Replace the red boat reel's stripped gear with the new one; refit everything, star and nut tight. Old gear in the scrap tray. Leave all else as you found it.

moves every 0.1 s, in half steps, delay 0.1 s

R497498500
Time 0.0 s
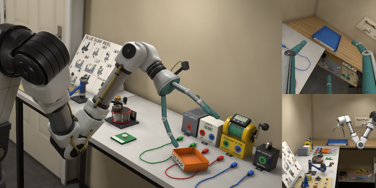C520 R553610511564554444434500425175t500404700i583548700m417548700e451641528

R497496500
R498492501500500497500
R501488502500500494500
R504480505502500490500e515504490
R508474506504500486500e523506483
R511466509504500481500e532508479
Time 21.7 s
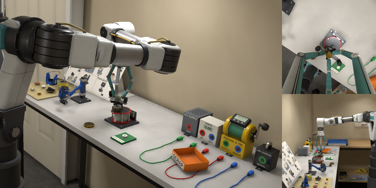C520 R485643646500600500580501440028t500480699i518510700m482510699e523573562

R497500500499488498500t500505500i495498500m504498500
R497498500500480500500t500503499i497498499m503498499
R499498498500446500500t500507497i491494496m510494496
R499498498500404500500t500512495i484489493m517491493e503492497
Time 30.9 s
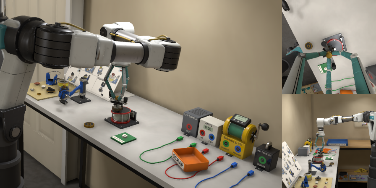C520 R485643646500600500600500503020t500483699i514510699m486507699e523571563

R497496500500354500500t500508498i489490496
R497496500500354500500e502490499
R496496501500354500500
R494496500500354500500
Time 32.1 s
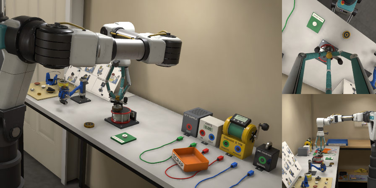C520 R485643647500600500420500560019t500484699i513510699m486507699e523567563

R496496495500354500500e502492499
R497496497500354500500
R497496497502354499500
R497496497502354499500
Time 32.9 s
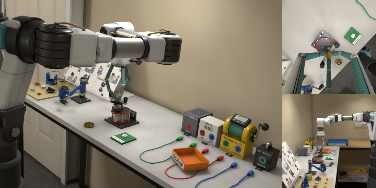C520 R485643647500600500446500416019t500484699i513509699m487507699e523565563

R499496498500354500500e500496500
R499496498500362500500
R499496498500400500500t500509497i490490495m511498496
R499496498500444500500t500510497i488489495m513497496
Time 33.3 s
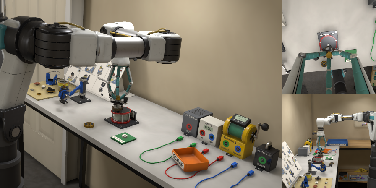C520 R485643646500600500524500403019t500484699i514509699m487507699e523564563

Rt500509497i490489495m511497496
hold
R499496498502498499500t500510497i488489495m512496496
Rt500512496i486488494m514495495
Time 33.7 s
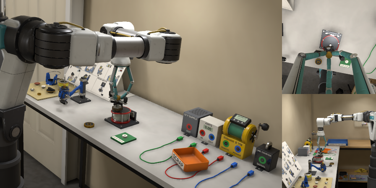C520 R485643646500600499547500412019t500483699i514509699m487507699e523564563

Rt500514495i484487493m516494494
hold
Rt500507498i492493497m508497497
R500494500t500499500i500499500m500500501
R500492500500524500500t500499500i501500500m499501500
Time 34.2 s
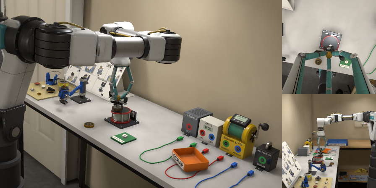C520 R485643646500600500547500412020t500483699i514509699m487507699e523564563

R497492500500566500500t500499500i502501500m499501500e500496500
R497492500500606500500t500498500i502501500m499501499e500498500
R496492498500628500500e500500500
R497494500500638500500t500499500
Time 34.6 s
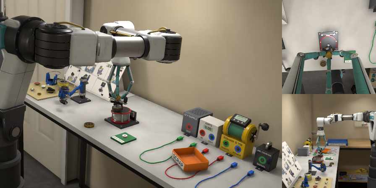C520 R485642646500600500511500401025t500480699i516510700m484508699e523564563

R497496500500640500500t500501500i501500500m499501500e500502500
R497498500500642500500t500500501m498501500
R496498498500642500500i501500500
R496498498500642500500t500499500m499501501
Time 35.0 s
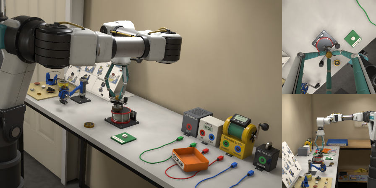C520 R485642646500600500437500422027t500480700i517511700m483509699e523564563

R496498498500640500500e500502500
R497498500500642500500
R497496500500642500500
R497498500500642500500
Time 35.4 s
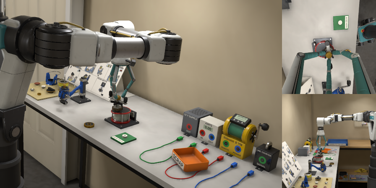C520 R485642646500600500400500491028t500480699i518511700m482510700e523565563

R497498500500642500500e500504500
R497498500500642500500
R497496500500642500500
R496498498500642500500e500504500
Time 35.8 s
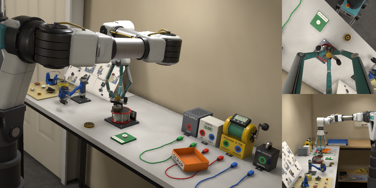C520 R485641646500600500424500565028t500480699i518511700m482510700e523566563

R497500500500640500500
R497500500500640500500
R497502500500642500500
R499502498500642500500e502508496
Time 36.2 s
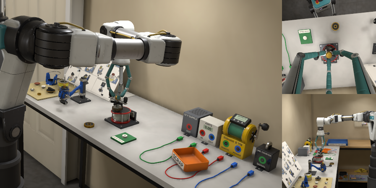C520 R485642646500600500493500600028t500480699i518511700m482510700e523567563

R499502498500642500500
R499502498500618500500
R496500498500576500500
hold
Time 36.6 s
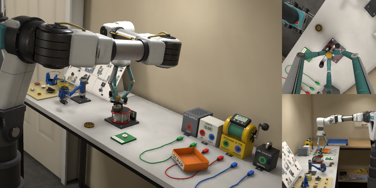C520 R485642646500600500562500579028t500480699i518511700m482510700e523568563

hold
R497498500
hold
hold
hold
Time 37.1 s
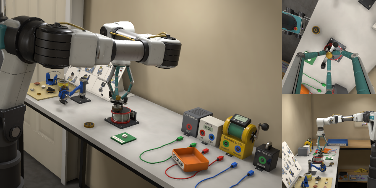C520 R485643646500600500569500572028t500480699i518511700m482510700e523569563

R497498500500496500500t500504500i496497500m505497500
R497498500500490500500
R497498500500488500500t500504501i496497500
R496498498500480500500t500502499i496498498m504498498
R496498498500448500500t500507497i490494496m511494495
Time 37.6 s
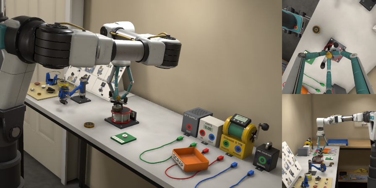C520 R485643646500600500566500575022t500483700i515509700m485508700e523569563

R496498498500408500500t500512495i484490493m518491493e502492499
R497496500502380499500t500512496i483489493m519491493
R497496500502368499500
R497496500500364500500i484488494
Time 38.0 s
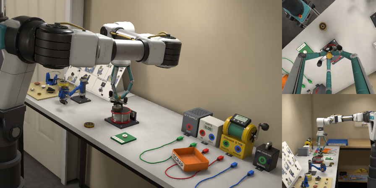C520 R485643646500600500531500595019t500485698i513509699m486507699e523568563

R497496500500362500500m519492493e502490499
R497496500500360500500
R496496498500360500500
R496496498500360500500
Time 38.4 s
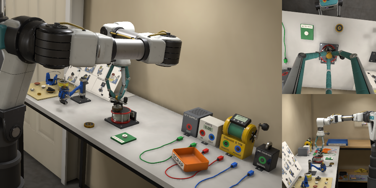C520 R485643646500600500456500590019t500484698i514509699m486507699e523567563

R496498498500362500500e500496500
R496498498500362500500
R496496498502360499500i485489493m520493493
R496498498502360499500e502494499
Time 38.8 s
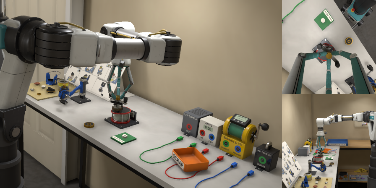C520 R485643646499600500405500532019t500484698i514508699m486507699e523566563

R497498497500360500500
R497498497499362498500
R497498497499362498500i483490493m517492493
R497496497500360500500e502494499
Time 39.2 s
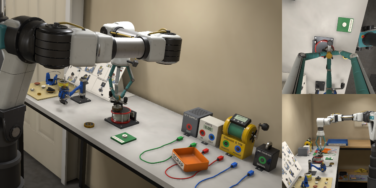C520 R485643647500600500410500456019t500484698i515508699m487508699e523565563

R497496497500360500500
R499496498500360500500
R499496498500362500500
R499496498500362500500e500494500
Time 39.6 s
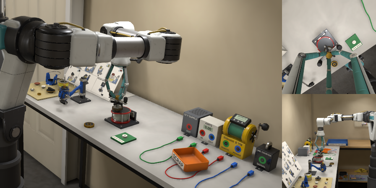C520 R485643646500600500468500405019t500484698i515507699m487507699e523564563

R499494498500368500500
R499488498502404499500
R497482500502446499500
R497472500i482491493m517492494
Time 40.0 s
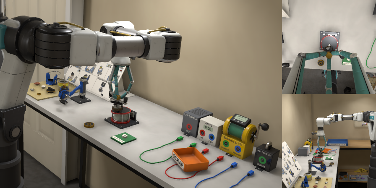C520 R485642646500600500538500408019t500484698i515508699m487508699e523563563

R497464500
R497466500
R497470497
hold
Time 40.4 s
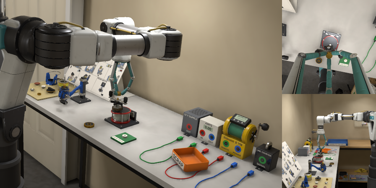C520 R485637646500600500547500412019t500484698i514508699m487508699e523561563

R497488500
hold
hold
hold
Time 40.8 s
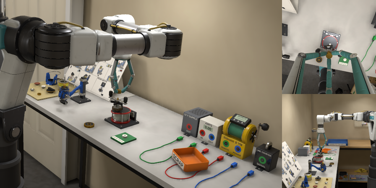C520 R485635646500600500547500412019t500484698i514508699m487508699e523560563

R458498506500524500500
R418498512500550500500e474498538
R373498521500576500500e457498560
R350500524500592500500e443498575
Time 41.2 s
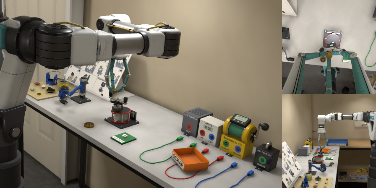C520 R478635648500600500532500405019t500484698i514508699m487508699e522560565

R338508525500598500500e432506581
R343524522500598500500e427516580
R376562518500578500500e436538564
R415598511500556500500e452556543
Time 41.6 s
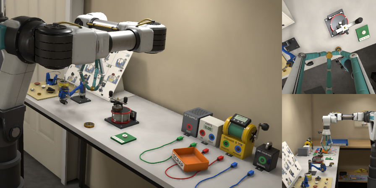C520 R453638652500600500480500402019t500484698i514508699m487508699e511560578

R454626505
R477638501501514502500
R492634499
R496618498
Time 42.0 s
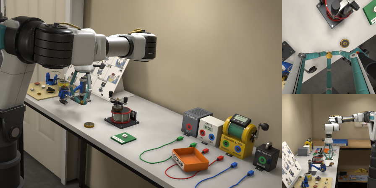C520 R445658653500600499462499408019t500484698i514508699m487508699e504571584

R499586498
R499554498
R499528498i481491493
hold
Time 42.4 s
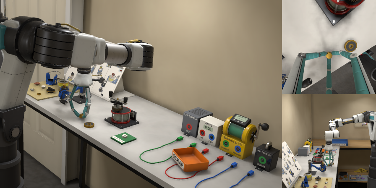C520 R445672653500600500462500408019t500484698i514508699m487508699e502580584

hold
hold
R497496500t500508498i486493495m513494496
Rt500503499i495497498m504498498
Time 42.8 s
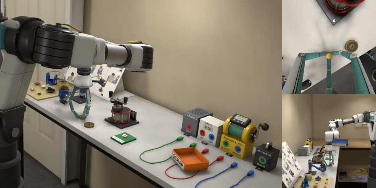C520 R445673653500600500462500408019t500484698i514509699m486508699e502581584

Rt500499500i501500500m499500500
R497494500t500499500i501501500m499501500
R497486500t500498500i501501500m499501500
R499472498500502500500t500498500i502501500m499501500
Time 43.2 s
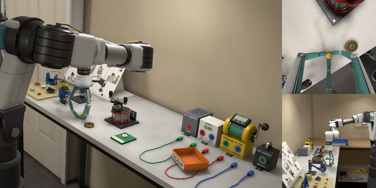C520 R445673653500600500462500408023t500483699i516510700m484509700e502581584

R499438498500508500500t500494500i505503500m495503500e508464501
R497404500500518500500i505503500m494504500e513448500
R497372500500524500500t500495501i504502500e514432501
R499356498500530500500e514428498
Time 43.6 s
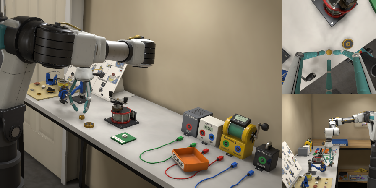C520 R445662653500600500457500410035t500477699i521513700m479512700e504576584

R516350500499540498500i501500500e518424493
R537358500499552498500e524426482
R577392501497566500500
R610430504498578501500
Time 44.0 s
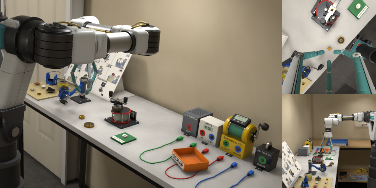C520 R449639653500600501436500423038t500475700i522513700m478513700e507564583

R637468504498586501500
R641492506500584500500
R608522503499564498500
R565546503499538498500e517520480
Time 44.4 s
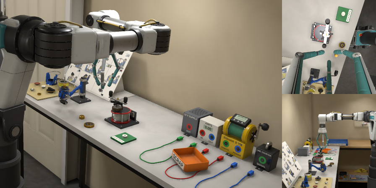C520 R470634654499600500409499460038t500475700i522513700m478513700e514560575

R527550501500518497500
R510540499
R500522500502502499500
hold
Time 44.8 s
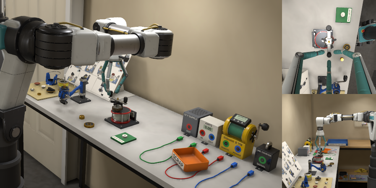C520 R476641654500600500404500471038t500475700i522513700m478513700e517563572

hold
hold
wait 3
R497498497t500506500i495497500m505497500
R497500497500498500500t500511500i490494500m510494500
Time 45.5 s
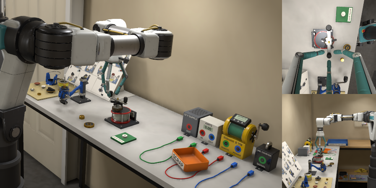C520 R476642654500600500404500471037t500475700i522513700m478513700e517564572

Rt500512500i490494500m510494500
Rt500504499i495497499m505497499
Rt500511496i487492495m513492495
Rt500516494i481489491m520488491
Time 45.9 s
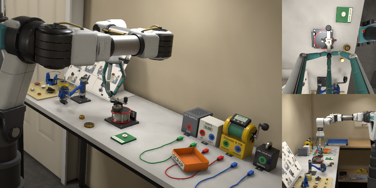C520 R476642654500600500405500470015t500486699i512507699m488507699e517564572

R497492500i482490492m518489492
R497486500
R497470500i481489492m518489492
R496458498m519489492
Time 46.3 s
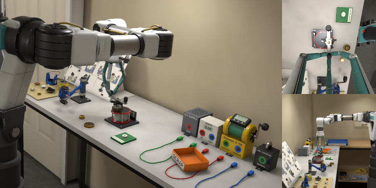C520 R476641654500600500405500470012t500488698i511507699m489506698e517564572

R496454498t500515495
R496460498i480488491m520489491
R497472500t500515494m520488491
Rt500516494i479487491m521488491
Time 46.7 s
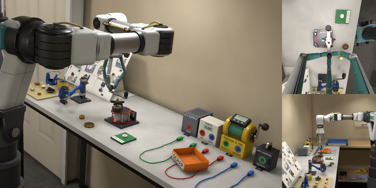C520 R476635654500600500405500470012t500489698i511507699m489507698e517561572

Ri478487490
Rm522487490
Rt500517494i477486490
Ri477486489m523486489
R517498499t500518493i476486488m524486489
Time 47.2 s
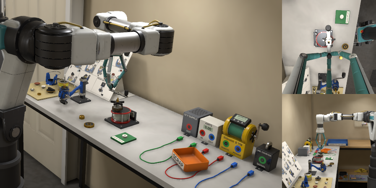C520 R476634654500600500405500470012t500489698i511506699m489507698e517560572

R555498500499502498500i475485488
R599498500497506500500m525486489
R635498498497508500500t500519493i474485488m525485488e526496465
R655498497497508500500e526494462
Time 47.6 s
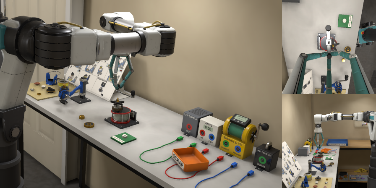C520 R486634654500600499404500472011t500489698i511506698m489506698e519561570

R663496498499508498500
R663500498497508497500
R662508499497508497500
R641536499497506497500
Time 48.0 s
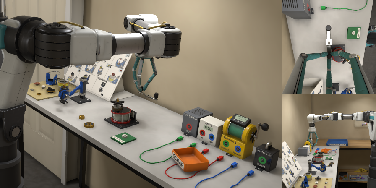C520 R513634654500600498403499476011t500489698i511507699m489506698e522560564

R608574498497506497500
R568610497e491550511
R533632498500502497500e488560510
R513634500e485564513
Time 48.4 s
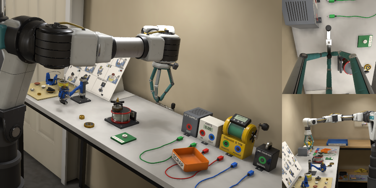C520 R531647654500600496402499479011t500489698i511507699m489506698e522565565

R502626499e483564511
R499602498e483554511
R496570498
R496538498
